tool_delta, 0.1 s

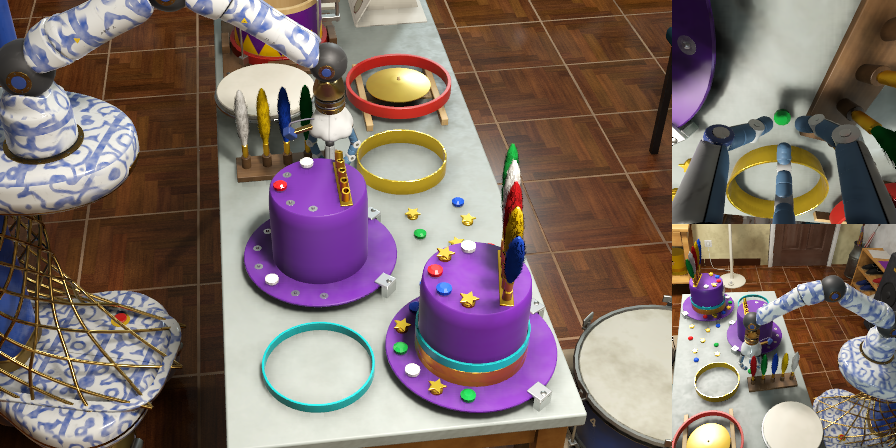R -33 1209 1653, 2 100 5, 9 -6 99, 31, tips 0 -23 147, 20 11 146, -20 12 147. Base. Camera 1260, -1 64 77, 100 2 0

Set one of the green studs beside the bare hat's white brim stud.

R500499504500500500501t500500500i499500500m500500500
